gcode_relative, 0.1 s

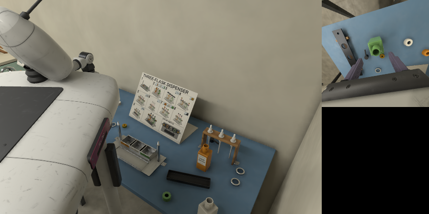R 822 135 172, -2 1 -100, 83 -55 -2, 74. Base. Camera -348 -366 852, 83 5 -56, 5 -100 -1

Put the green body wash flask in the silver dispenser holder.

G91 G1 X-0.3 Y1.1 Z-0.5
